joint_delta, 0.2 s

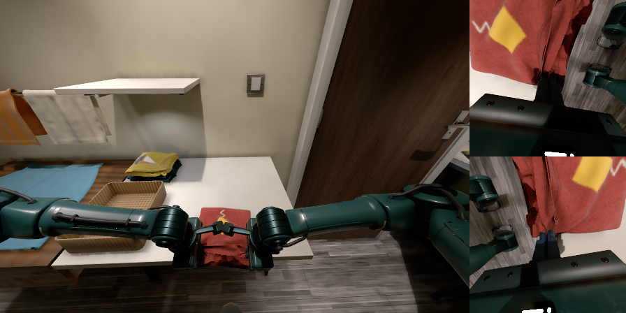R joints 76 33 -100 124 -124 74 4, 366 -51 21, 24 16 -96, 97 1 25, 3. L joints 81 41 -104 127 57 -71 2, 371 97 23, 26 -13 -96, -97 0 -26, 4. Torso joints 337. Base. Head -1 31. Camera 118 -2 508, 85 -2 -52, -2 -100 0

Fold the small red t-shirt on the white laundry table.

R498498498502502503502499 L495500497500501500501498
